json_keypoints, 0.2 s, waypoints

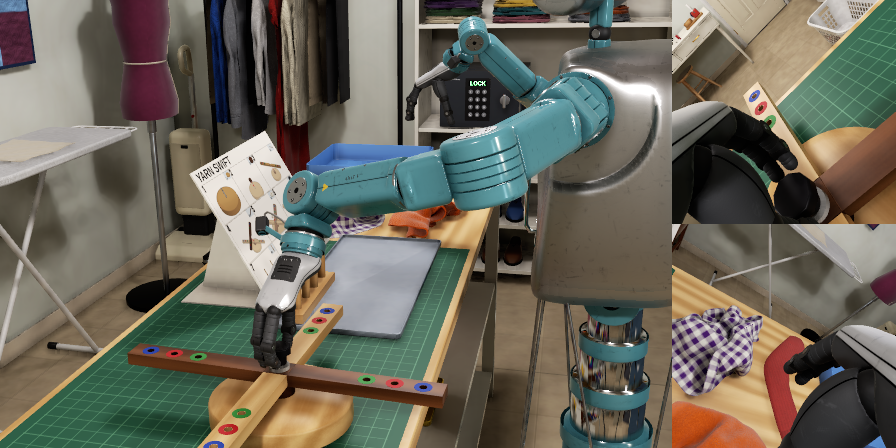R 505 -335 276, 0 0 -100, 98 -20 0, 96, tips 15 -12 123, 21 106 124, 4 106 125. L 367 603 111, 3 -2 -100, 14 -99 2, 43, tips 15 -18 124, 24 -76 125, 7 -76 125. Base. Camera -201 1489 624, 45 -84 -30, -89 -46 -3
{"right": {"points": [504.8, -335.2, 396.2, 448.0, -323.1, 276.2, 561.6, -346.7, 276.1], "thumb": [15.0, -12.0, 123.1], "index": [21.2, 105.6, 124.3], "middle": [4.0, 106.3, 125.3]}, "left": {"points": [363.2, 605.2, 230.8, 371.5, 572.2, 111.5, 363.0, 634.4, 110.2], "thumb": [15.0, -18.2, 123.9], "index": [24.1, -76.1, 125.0], "middle": [6.6, -76.0, 124.8]}, "base": [0.0, 0.0, 0.000]}

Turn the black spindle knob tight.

{"right": {"points": [505.0, -335.2, 396.1, 448.2, -323.0, 276.2, 561.8, -346.6, 276.1]}, "left": {"points": [363.3, 602.9, 229.8, 380.5, 573.5, 110.6, 352.9, 629.3, 109.1], "thumb": [15.7, -17.6, 123.9], "index": [24.1, -75.5, 125.0]}, "base": [-0.2, 0.1, 0.000]}
